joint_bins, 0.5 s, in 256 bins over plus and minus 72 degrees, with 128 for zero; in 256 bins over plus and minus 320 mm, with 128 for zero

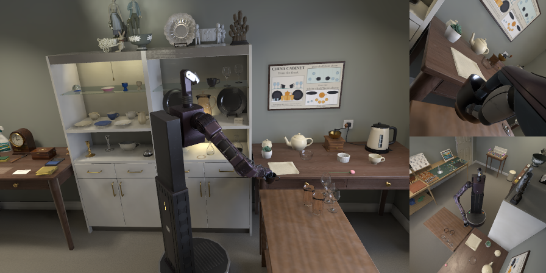R joints 21 46 -58 84 -21 -12 74, 503 -187 835, 36 14 -92, 85 35 38, 0, tips 15 32 104, 17 44 106, 3 40 104, -11 42 102, -23 53 91. Torso joints 799. Base. Camera -697 -1453 1790, 47 81 -35, 85 -52 -6

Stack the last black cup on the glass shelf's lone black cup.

166 146 105 170 167 98 114 0 128 128 128 128 128 128 128 128 128 128 128 128 128 128 128 128 128 128 128
